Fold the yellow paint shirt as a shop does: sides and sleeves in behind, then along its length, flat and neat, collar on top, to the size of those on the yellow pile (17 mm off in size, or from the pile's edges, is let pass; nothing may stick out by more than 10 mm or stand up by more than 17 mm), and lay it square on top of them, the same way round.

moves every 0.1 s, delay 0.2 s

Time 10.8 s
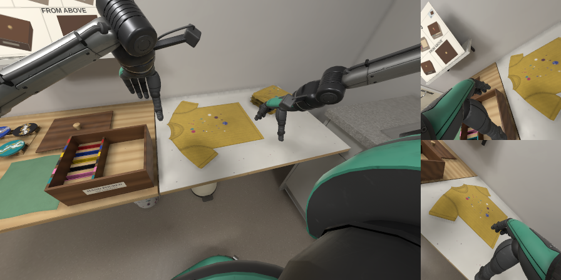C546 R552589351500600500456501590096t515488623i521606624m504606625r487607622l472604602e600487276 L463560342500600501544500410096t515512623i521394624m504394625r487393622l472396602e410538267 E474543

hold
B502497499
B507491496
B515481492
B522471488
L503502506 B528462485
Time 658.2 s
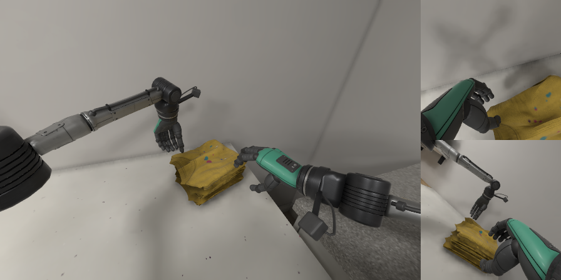C532 R523576325461581545450441563054t515512624i521582625m504581625r487582622l472584609e625544241 L470583369527594477558465426040t515481625i521426625m504426625r487425622l472423609e424538290 E498522

L500506500
L500506499
L501505498
L502504497501500501500
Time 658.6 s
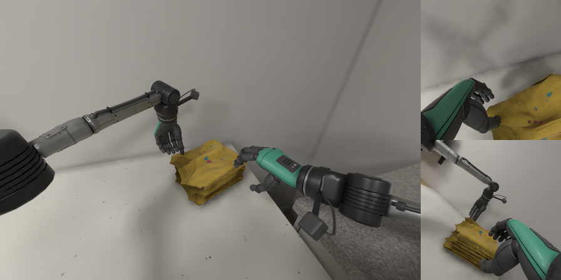C532 R523576325461581545450441563054t515512624i521582625m504581625r487582622l472584609e625544241 L471586369529593475557463427040t515481625i521426625m504426625r487425622l472423609e424540290 E498522

L503503496502500502500
L504502495504500504500
L504502494506500505500
L505501494508500506500
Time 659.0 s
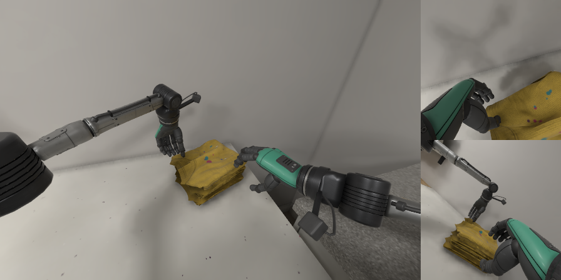C532 R523576325461581545450441563054t515512624i521582625m504581625r487582622l472584609e625544241 L471587368526594478558467426040t515481625i521426625m504426625r487425622l472423609e423541290 E498522

L505501493510500507500e492496498
L505501493511500508500
L504502494511500509500
L504502495509500508500
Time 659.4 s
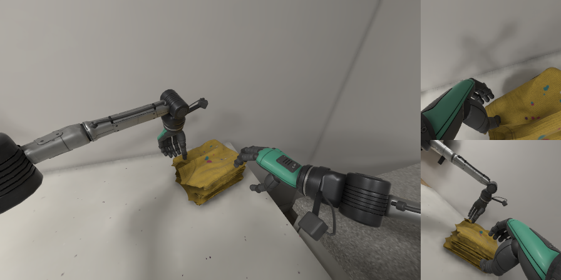C532 R523576325461581545450441563054t515512624i521582625m504581625r487582622l472584609e625544241 L473588366516598491561483423039t515480625i521426625m504426625r487425622l472423609e420539289 E498522

L504502495506500505500
L504502495503500503500t500501500
L503502496502500502500
L504501496502500502500
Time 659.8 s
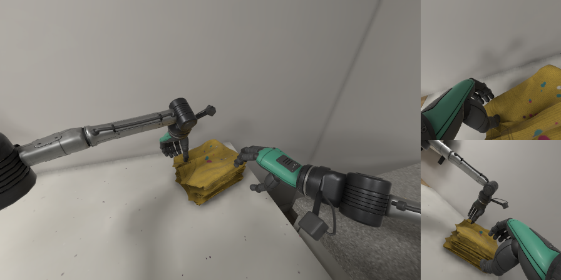C532 R523575325461580545450441563054t515512624i521582625m504581625r487582622l472584609e625544241 L474588365508600501562496422037t515478624i521426625m504426625r487425622l472423609e419539289 E498522

L503501496502500502500t500504500
L499500501500500500500
Lt500505500
L499501502499500500500
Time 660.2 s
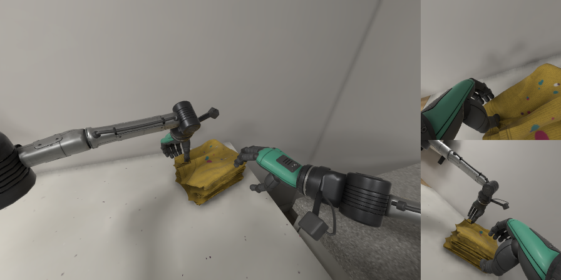C532 R523575325461581545450441563054t515512624i521582625m504581625r487582622l472584609e625544241 L474588364507600503562498422038t515480624i521426625m504426625r487425622l472423609e419539289 E498522

Lt501503501
hold
hold
hold
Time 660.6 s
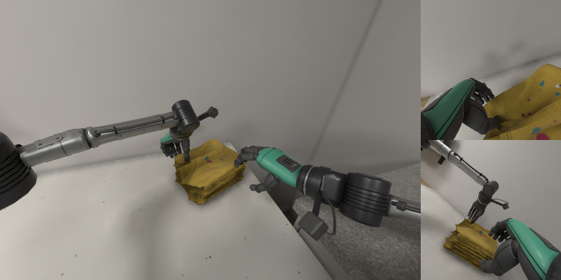C532 R523575325461581545450441563054t515512624i521582625m504581625r487582622l472584609e625544241 L474588364507600503562498422040t515481624i521426625m504426625r487425622l472423609e419539289 E498522

hold
Lt500502500
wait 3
L500499501496500497500t501501501
L499497502491501492500
L497496503488501490500
L496495504487500489500
L496493505487500490500t500500499
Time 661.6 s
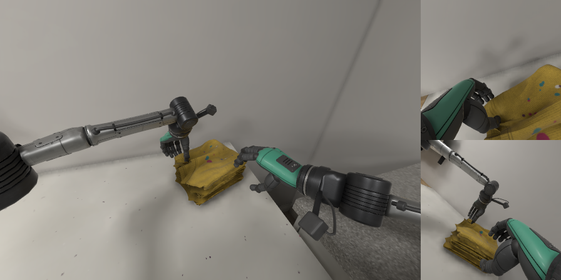C532 R523575325461581545450441563054t515512624i521582625m504581625r487582622l472584609e625544241 L474587364513599494561487422040t515481625i521426625m504426625r487425622l472423609e419539289 E498522

L496492506489500491500t499499499
L496490506493500494500
L496489505496500497500t500501500i500498500m500498500r500499500l500499500
L496487504499500500500
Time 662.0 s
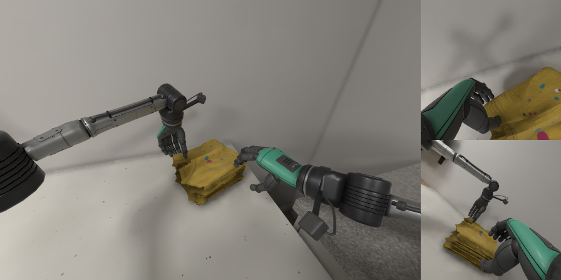C532 R523575325461581545450441563054t515512624i521582625m504581625r487582622l472584609e625544241 L473585366526594478558466426040t515481624i521426625m504426625r487425622l472423609e422539290 E498522

L497485503501500501500t500503500i500497500m500497500r500497500l500497500
L499482500502500502500t500503500i500497500m500497500r500497500l500497500
L501482499502500501500
L501484497t500504500i500496500m500496500r500496500l500496500
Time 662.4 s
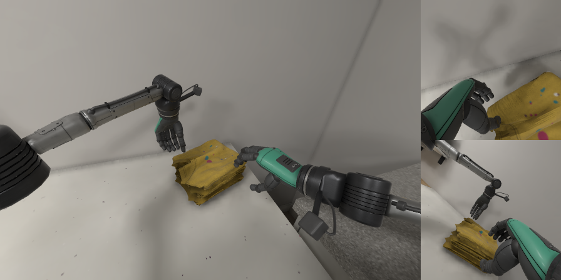C532 R523575325461581545450441563054t515512624i521582625m504581625r487582622l472584609e625544241 L472579367527593477558465426044t515483624i521423625m504424625r487423622l472421609e423537290 E498522

L500487495501502500500t500502500i500498500m500498500r500498500l500498500
L499486494501503499500t500505500i500495500m500495500r500495500l500495500
L499484494501503498500t500502500i500498500m500498500r500498500l500498500e491492496
L498483493501503497500t500506500i500495500m500495500r500494500l501495500
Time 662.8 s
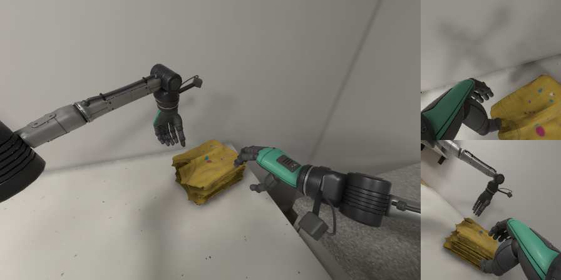C532 R523575325461581545450441563054t515512624i521582625m504581625r487582622l472584609e625544241 L472573366526594478557467424051t515486624i521420625m504420625r487420622l472417609e422535290 E498522

L499483493500504498500t500502500i500498500m500498500r500498500l501499500
L499485494500504498500t500506500i500494500m500494500r500494500l501498500
L500488495l500498500
L499494496500501499500
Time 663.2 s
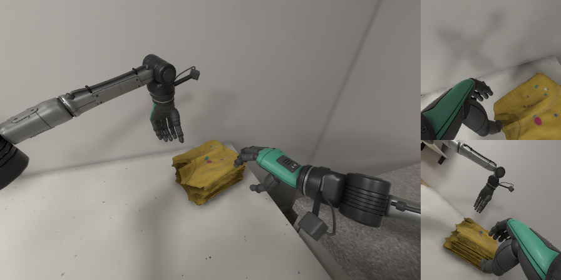C532 R523576325461581545450441563054t515512624i521582625m504581625r487582622l472584609e625544241 L472566363528593478552466422060t515491624i521415625m504415625r487415622l473413609e419532288 E498522

Ll500498499
hold
hold
L501499499501501501500
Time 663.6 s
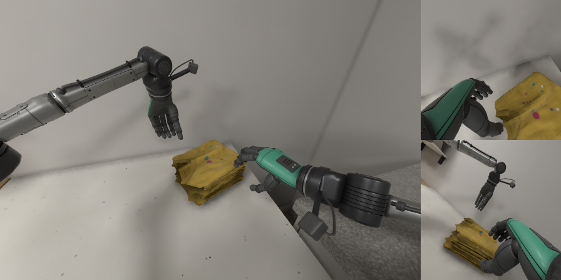C532 R523576325461581545450441563054t515512624i521582625m504581625r487582622l472584609e625544241 L471564362529593478550465421069t515495624i521411625m504411625r487411622l473412610e417532288 E498522

L502499497502501502500
L502499495504502502500
L501500494504502502500
L501500493504502503500
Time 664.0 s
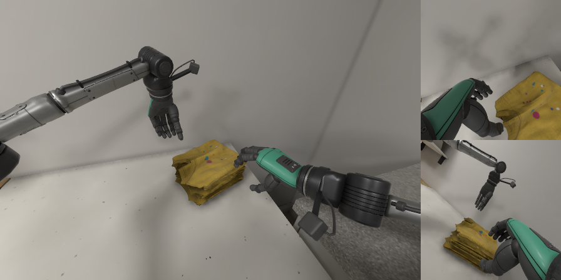C532 R523576325461581545450441563054t515512624i521582625m504581625r487582622l472584609e625544241 L472564361526595481549470418069t515495624i521411625m504411625r487411622l473413610e416532287 E498522

L502499493505502503500
L503499492505502503500
L503499492505502503500
L502499492505502504500
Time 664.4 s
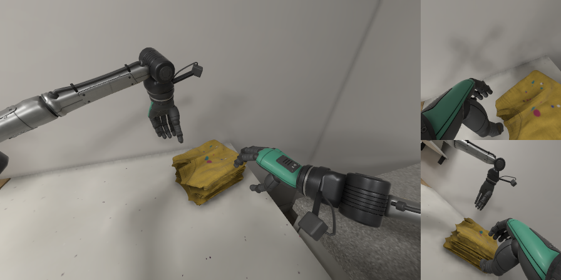C532 R523576325461581545450441563054t515512624i521582625m504581625r487582622l472584609e625544241 L473564359522596486548477416069t515495624i521411625m504411625r487411622l473413610e413532286 E498522

L502499493506503504500
L502499493506503503500
L502499493505502503500
L502499493504502503500
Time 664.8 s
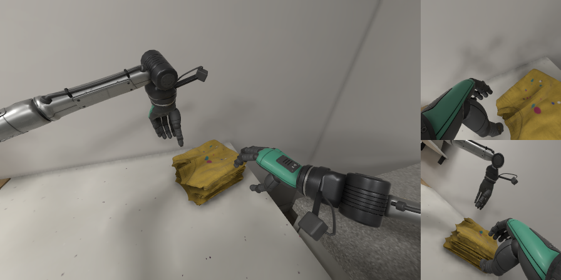C532 R523576325461581545450441563054t515512624i521582625m504581625r487582622l472584609e625544241 L473564356516598494546487412069t515495624i521411625m504411625r487411622l473413610e411532285 E498522

L502500494504502503500
L502500495504502502500
L501500496503501502500
L500499497e499495499
